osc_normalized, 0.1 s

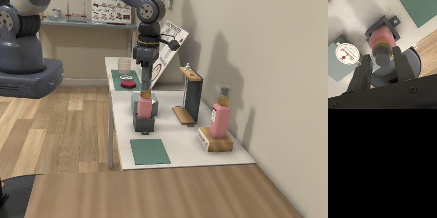R 518 -168 158, 0 0 -100, -19 -98 0, 33. Base. Camera 533 -1089 464, 5 92 -39, 100 -1 9

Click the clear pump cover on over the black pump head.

[-0.005, -0.001, -0.021, 0.000, 0.000, 0.000, 0.99, 0.000, 0.000, 0.000]
